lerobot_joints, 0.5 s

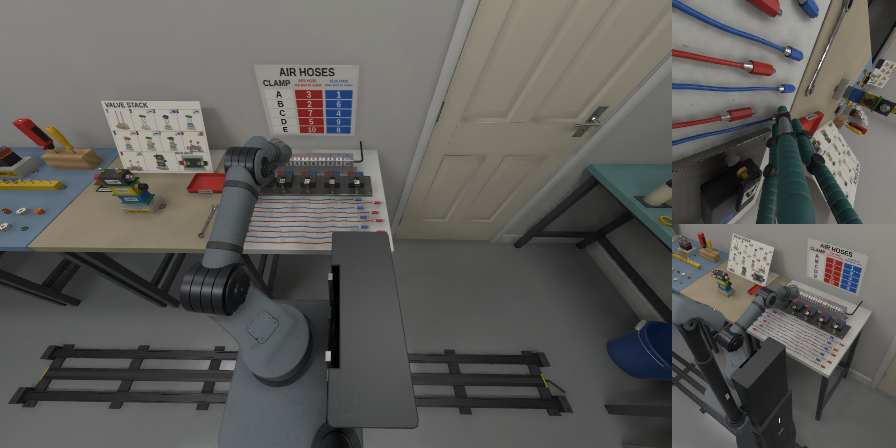R joints 34 61 63 62 26 81 68, 355 -574 878, 71 -1 -71, 37 86 35, 21. Torso joints 715. Base. Head -89 52. Camera -59 94 1542, 1 -62 -79, -100 -1 0
{"j1.pos": 34.2, "j2.pos": 61.0, "j3.pos": 63.1, "j4.pos": 61.6, "j5.pos": 25.8, "j6.pos": 81.4, "j7.pos": 67.8, "grip.pos": 17, "t1.pos": 715.5, "forward.pos": 0.0, "left.pos": 0.0, "turn_left.pos": 0.0, "pan.pos": -89.4, "tilt.pos": 52.0}

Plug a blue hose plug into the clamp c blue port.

{"j1.pos": 33.4, "j2.pos": 61.6, "j3.pos": 63.4, "j4.pos": 62.1, "j5.pos": 26.3, "j6.pos": 80.4, "j7.pos": 67.5, "grip.pos": 17, "t1.pos": 715.5, "forward.pos": -0.1, "left.pos": 0.0, "turn_left.pos": 0.0, "pan.pos": -89.3, "tilt.pos": 52.0}
